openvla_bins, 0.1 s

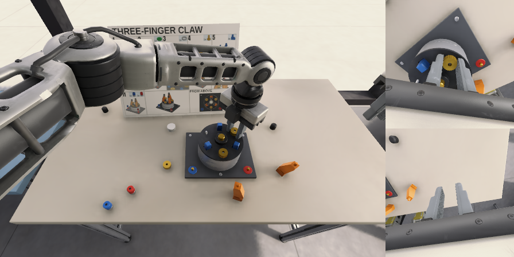R 436 -34 415, 0 63 78, 100 -1 1, 22. L 123 7 512, 0 62 78, 65 60 -47, 24. Base. Head 0 52. Camera 497, 0 -62 -78

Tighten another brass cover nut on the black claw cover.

128 128 128 128 128 128 51 128 128 128 128 155 162 0 128 128 128 128 128
